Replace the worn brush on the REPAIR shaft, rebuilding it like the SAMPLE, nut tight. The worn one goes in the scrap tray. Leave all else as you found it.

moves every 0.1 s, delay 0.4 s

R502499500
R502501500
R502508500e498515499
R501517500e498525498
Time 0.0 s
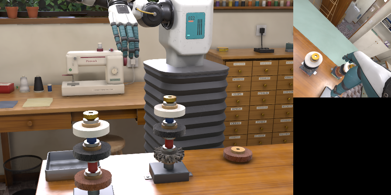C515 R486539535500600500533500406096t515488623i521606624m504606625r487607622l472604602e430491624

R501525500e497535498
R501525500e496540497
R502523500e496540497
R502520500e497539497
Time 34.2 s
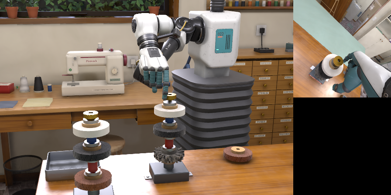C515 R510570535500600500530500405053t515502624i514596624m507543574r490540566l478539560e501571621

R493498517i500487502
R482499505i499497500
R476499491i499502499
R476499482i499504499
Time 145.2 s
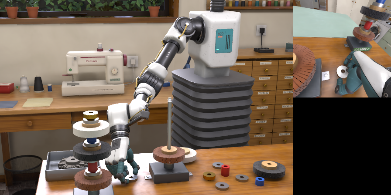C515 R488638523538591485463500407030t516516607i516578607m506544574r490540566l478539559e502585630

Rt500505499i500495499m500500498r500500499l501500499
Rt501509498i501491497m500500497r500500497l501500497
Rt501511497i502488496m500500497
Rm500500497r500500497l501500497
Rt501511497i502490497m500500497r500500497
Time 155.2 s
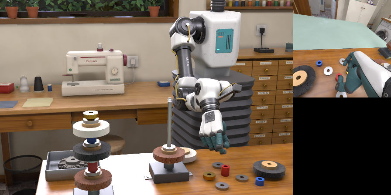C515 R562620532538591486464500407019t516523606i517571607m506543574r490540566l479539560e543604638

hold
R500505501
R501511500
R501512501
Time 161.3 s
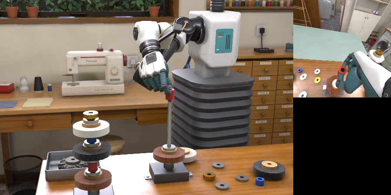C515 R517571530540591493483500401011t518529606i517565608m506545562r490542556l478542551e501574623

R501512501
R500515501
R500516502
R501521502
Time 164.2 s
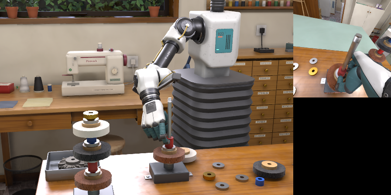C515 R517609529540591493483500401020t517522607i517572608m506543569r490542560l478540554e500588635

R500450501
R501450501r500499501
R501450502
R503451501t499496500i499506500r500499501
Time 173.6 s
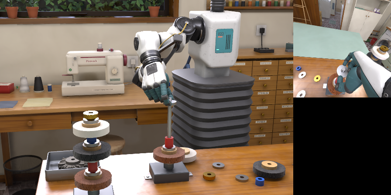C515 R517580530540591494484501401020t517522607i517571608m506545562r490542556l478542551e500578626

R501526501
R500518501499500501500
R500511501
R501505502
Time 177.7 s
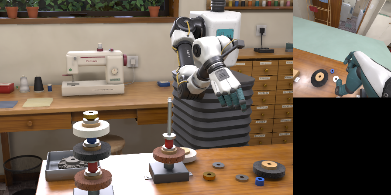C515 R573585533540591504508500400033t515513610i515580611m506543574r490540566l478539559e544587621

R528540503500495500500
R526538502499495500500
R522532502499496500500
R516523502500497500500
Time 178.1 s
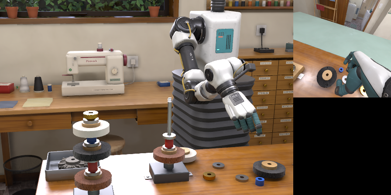C515 R585604533540591507516500401033t515513610i515580611m506543574r490540566l478539559e551593627

R510513502
hold
hold
R500498501
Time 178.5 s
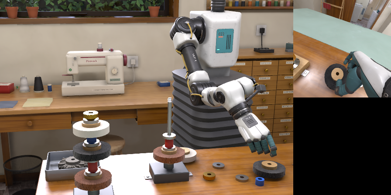C515 R596621534539591510523500403033t515513610i515580611m506543574r490540566l478539559e557595630

hold
R501502501
R501507501
R501510501
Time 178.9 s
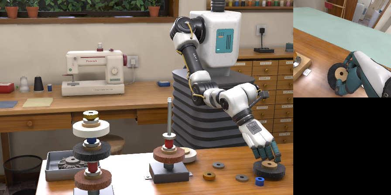C515 R598625534539591510525500403033t515513610i515580611m506543574r490540566l478539559e559595631

R500509501
R500508501
R501507501
R501504501
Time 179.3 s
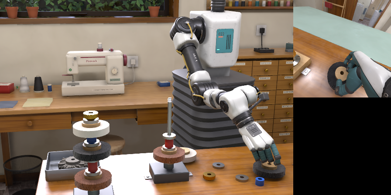C515 R598627534539591510525500403033t515513610i515580611m506543574r490540566l478539559e559595631

hold
hold
Rt500504497i501495497
hold
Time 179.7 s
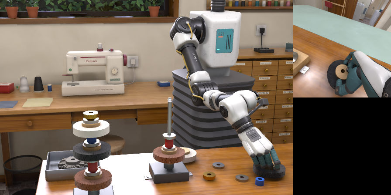C515 R598631534539591510525500403033t516513609i515580610m506543574r490540566l478539559e558595631

Rt501505498
Rt501505499i500502500
Rt500505499i501495499m500500499r500500499
Rt500510497i502488496m500500497r500500497l501500498
Rt501514497i503482494
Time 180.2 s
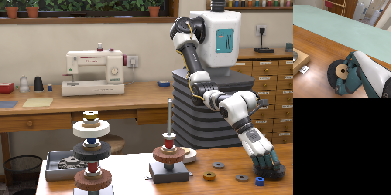C515 R598632534539591510525500403028t516516607i516577608m506543574r490540566l478539559e558595631

Ri502485495m500500497r500500497l501501497
Rt501515496i502484495m500500497r500500497
Rm500500497r500500497l500500498
Rm500500497r500500497l500500498
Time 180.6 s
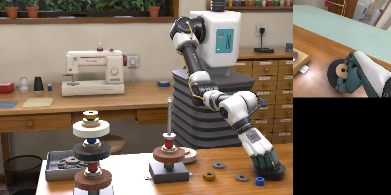C515 R598632534539591510525500403025t516519606i516576608m506543573r490540565l478539559e558595631

R500496501
R500487501m500500497r500501497l500501498
R500475501
R498464501m500500497l500501498
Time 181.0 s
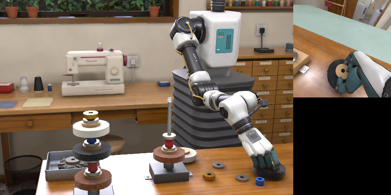C515 R598632534539591510525500403025t516519607i516575608m506543569r490540561l479540556e558595631

R495457501500501500500
R486454501500502500500m500501498r500501499l500501498
R478454500500504500500
R473454500500505500500
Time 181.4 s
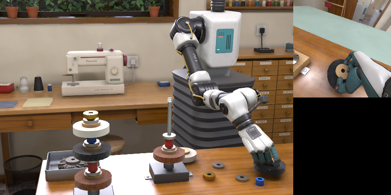C515 R598627534539591510525500403025t516519607i516575608m506543566r490541558l478541553e558595631

R472455500500505500500m500501499r499501499
R472455500500505500500
R473454500500505500500
R473454500500505500500
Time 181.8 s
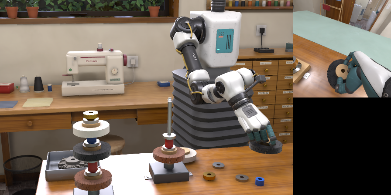C515 R592609534540591508521500402025t516519607i516575608m506544563r490541557l478542551e556593628

R473454500500505500500
R472454500500506500500
R470456500500506500500
R466461500500505500500
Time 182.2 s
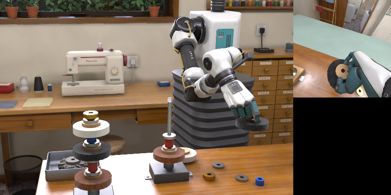C515 R580590533540591505513500401026t516519607i516575608m506545562r490542556l478542551e549589623

R461465500500506500500
R457472500500506500500
R454480499500506501500
R450488499500506500500
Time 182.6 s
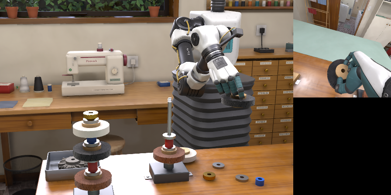C515 R568572532541591502505500400026t516519607i516575608m506545562r490542556l478542551e542581616

R450495499500506500500
R449498499500506500500
R451499499500506500500
R458502500500505500500
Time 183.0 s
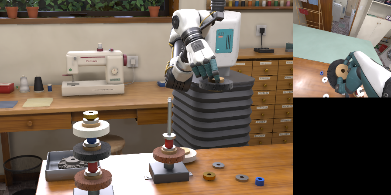C515 R549560531541591498496500400026t516519607i516575608m506545562r490542556l478542551e528574613

R469505501500504501500
R482509501
R492512501
R498508501
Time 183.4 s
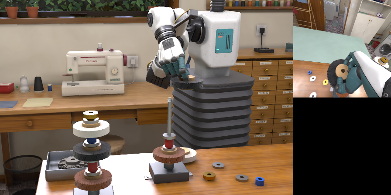C515 R527560530541591495487500401026t516519607i516575608m506545562r490542556l478542551e511571616

hold
hold
hold
R501500502
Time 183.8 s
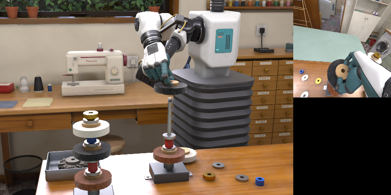C515 R518564529540591494484500401026t516519607i516575608m506545562r490542556l478542551e503571620

R501502501
R501503501
R501503501
R501503502
R501503502
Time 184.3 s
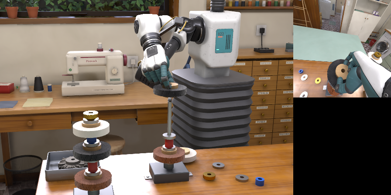C515 R517566529540592493484500401026t516519607i516575608m506545562r490542556l478542551e503572620

hold
hold
hold
R501505502
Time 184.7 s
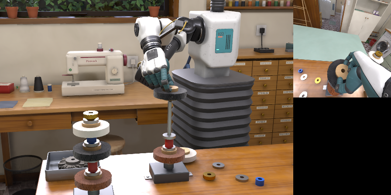C515 R517568529540592494484500401026t516519607i516575608m506545562r490542556l478542551e503573621

R501511502
R500515501
R500515501
R501518502
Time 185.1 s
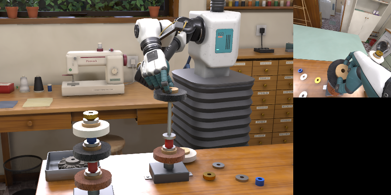C515 R518569529540592494484500401026t516519607i516575608m506545562r490542556l478542551e502573622

R501522502
R501527501
R501530501
R501528501
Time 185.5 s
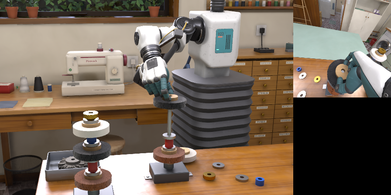C515 R517575529540592494484500401026t516519607i516575608m506545562r490542556l478542551e501576624

R501524502
R501517502
R501510501
R501504501
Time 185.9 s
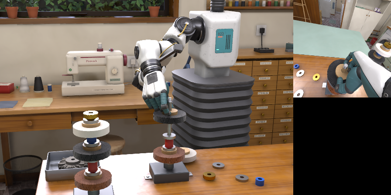C515 R517587529540592494484500401026t516519607i516575608m506545562r490542556l478542551e500581629

hold
hold
Rt500512497i502488496r500501500
Rt500504499i501496499r500501500
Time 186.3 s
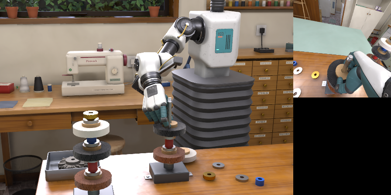C515 R518596529540592494484500401026t516519607i516575608m506545562r490542556l478542551e500584631

Rt499499500i500501500r500499500
Rt499497501i499503500r500499500
Rt499495503i499505502
hold
hold
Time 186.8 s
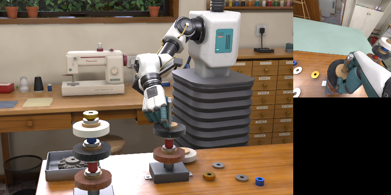C515 R518597529540592494484500401026t516519607i516575608m506545562r490543556l478542551e500585631

Rt500497503
R500499502t500497503
R500490502
R501479502t500496502
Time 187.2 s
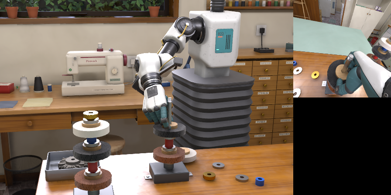C515 R518596529540591493484500401032t515515609i515579610m506545562r490542556l478542551e500584631

R501465501t500500499i500500501m500499502r500500502l500499501
R501457501t500501498m500499507r500500504l500498504
R501452502t500502497m500498507r500499503l501497504
R503454503t500503496i501497497m500499509r500499508l501498507
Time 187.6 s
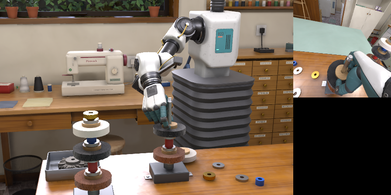C515 R517595529540591494484500401035t516513612i515580610m506545562r490542556l478542551e500584631

R513461506t499504500i500495499m500500505r500499506
R525470511500499500500t500502498i500498497m500501504r500500505
R537483516500498500500t500505498i500496499m500501500r500500501
R545492520500497500500t501499499i500502500m500500501r500500501
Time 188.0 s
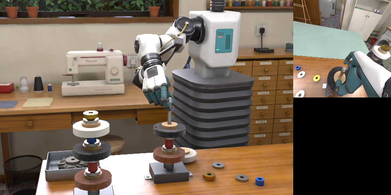C515 R518579529540592493484500401034t516513610i515581611m506544568r490541559l478540554e500578626

R548498521500496500500t500499499i500502499
R547500521500497500500i500502499
R545507520500497499500
R542516518500496499500
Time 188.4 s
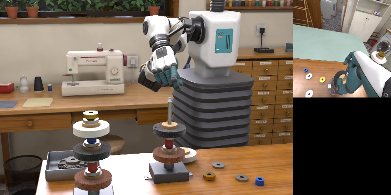C515 R527566533540591494485500401027t515517608i516576608m506544574r490540566l478539559e507576621

R532529514501496500500
R524539511501496500500
R514545507500496500500
R507547504499496500500
